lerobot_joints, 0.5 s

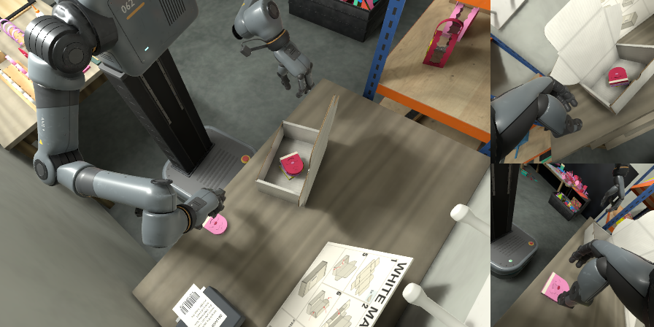R joints -6 42 1 115 79 -92 -71, 403 -297 84, 0 0 -100, 0 100 0, 68, tips 17 5 124, 27 89 125, 6 89 125, -13 41 66. L joints 17 63 -55 142 11 -77 74, 427 132 155, 0 -1 -100, -100 7 -1, 25, tips 17 -26 123, 25 -68 124, 6 -67 125, -13 -40 67. Torso joints 687. Base. Camera 741 -409 869, -37 32 -87, 82 55 -15
{"right_j1.pos": -6.3, "right_j2.pos": 42.2, "right_j3.pos": 1.3, "right_j4.pos": 115.3, "right_j5.pos": 79.4, "right_j6.pos": -92.3, "right_j7.pos": -70.5, "right_grip.pos": 70, "right_thumb_x.pos": 16.5, "right_thumb_y.pos": 4.5, "right_thumb_z.pos": 123.7, "right_index_x.pos": 27.4, "right_index_y.pos": 88.5, "right_index_z.pos": 125.1, "right_middle_x.pos": 5.6, "right_middle_y.pos": 88.6, "right_middle_z.pos": 124.9, "right_ring_x.pos": -13.1, "right_ring_y.pos": 40.6, "right_ring_z.pos": 66.3, "left_j1.pos": 17.4, "left_j2.pos": 63.3, "left_j3.pos": -54.9, "left_j4.pos": 142.0, "left_j5.pos": 11.5, "left_j6.pos": -77.0, "left_j7.pos": 73.8, "left_grip.pos": 27, "left_thumb_x.pos": 16.9, "left_thumb_y.pos": -25.5, "left_thumb_z.pos": 123.2, "left_index_x.pos": 25.4, "left_index_y.pos": -67.5, "left_index_z.pos": 124.3, "left_middle_x.pos": 5.6, "left_middle_y.pos": -67.4, "left_middle_z.pos": 124.6, "left_ring_x.pos": -13.1, "left_ring_y.pos": -40.4, "left_ring_z.pos": 67.0, "t1.pos": 687.0, "forward.pos": 0.0, "left.pos": 0.0, "turn_left.pos": 0.0}

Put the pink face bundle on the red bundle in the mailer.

{"right_j1.pos": -6.4, "right_j2.pos": 41.5, "right_j3.pos": -0.6, "right_j4.pos": 112.4, "right_j5.pos": 77.9, "right_j6.pos": -90.5, "right_j7.pos": -73.1, "right_grip.pos": 71, "right_thumb_x.pos": 16.7, "right_thumb_y.pos": 4.1, "right_thumb_z.pos": 123.7, "right_index_x.pos": 27.5, "right_index_y.pos": 88.7, "right_index_z.pos": 125.1, "right_middle_x.pos": 5.6, "right_middle_y.pos": 88.8, "right_middle_z.pos": 124.9, "right_ring_x.pos": -13.3, "right_ring_y.pos": 40.8, "right_ring_z.pos": 65.7, "left_j1.pos": 17.4, "left_j2.pos": 63.2, "left_j3.pos": -54.9, "left_j4.pos": 142.0, "left_j5.pos": 11.4, "left_j6.pos": -77.0, "left_j7.pos": 73.8, "left_grip.pos": 26, "left_thumb_x.pos": 17.0, "left_thumb_y.pos": -25.9, "left_thumb_z.pos": 123.2, "left_index_x.pos": 25.6, "left_index_y.pos": -67.8, "left_index_z.pos": 124.3, "left_middle_x.pos": 5.6, "left_middle_y.pos": -66.8, "left_middle_z.pos": 124.1, "left_ring_x.pos": -13.1, "left_ring_y.pos": -40.4, "left_ring_z.pos": 67.2, "t1.pos": 687.0, "forward.pos": 0.0, "left.pos": 0.0, "turn_left.pos": 0.0}
